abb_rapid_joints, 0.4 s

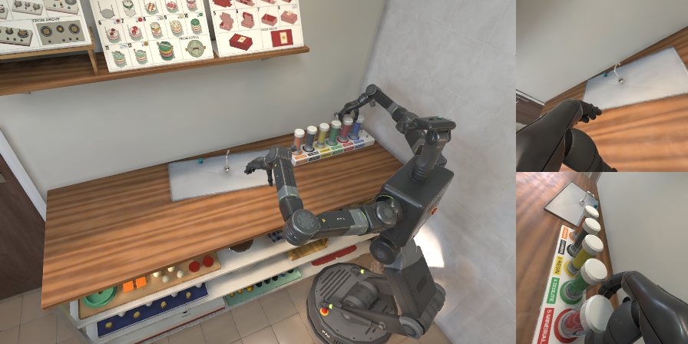R joints 90 50 -76 32 111 -78 -63, 595 -490 1013, 0 0 -100, 73 68 0, 62, tips 15 8 124, 24 85 125, 6 86 125, -10 40 66, -21 39 60. L joints 118 66 -100 103 81 -71 38, 511 339 1109, 0 0 -100, -100 0 0, 96, tips 15 12 123, 21 -106 124, 4 -106 125, -13 -107 122, -28 -104 102. Torso joints 304. Base. Camera -182 1077 2064, 51 -53 -68, -69 -72 4
T_ROB_R: MoveAbsJ [90.4,49.6,-76.1,32.3,111.1,-77.9,-62.6], vmax, fine, tool0;
T_ROB_R: g_MoveTo 62.4;
T_ROB_R: Set_thumb [14.9,8.0,124.3];
T_ROB_R: Set_index [23.7,85.3,125.1];
T_ROB_R: Set_middle [6.5,85.6,125.3];
T_ROB_R: Set_ring [-9.6,39.9,66.1];
T_ROB_R: Set_little [-20.9,39.3,59.7];
T_ROB_L: MoveAbsJ [117.6,66.3,-100.4,102.7,80.6,-71.0,38.4], vmax, fine, tool0;
T_ROB_L: g_MoveTo 96.0;
T_ROB_L: Set_thumb [15.1,12.0,123.1];
T_ROB_L: Set_index [21.1,-105.7,124.2];
T_ROB_L: Set_middle [4.0,-106.2,125.3];
T_ROB_L: Set_ring [-12.5,-106.9,121.5];
T_ROB_L: Set_little [-28.1,-104.4,102.2];
Set_torso [303.6];
Set_base [0.0,0.0,0.0];

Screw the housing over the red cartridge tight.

T_ROB_R: MoveAbsJ [90.4,49.5,-76.1,32.3,111.0,-77.9,-62.6], vmax, fine, tool0;
T_ROB_R: g_MoveTo 50.7;
T_ROB_R: Set_thumb [15.0,11.7,124.3];
T_ROB_R: Set_index [23.6,77.2,125.1];
T_ROB_R: Set_middle [6.5,78.2,125.4];
T_ROB_R: Set_ring [-9.7,39.9,65.9];
T_ROB_R: Set_little [-21.3,39.3,59.3];
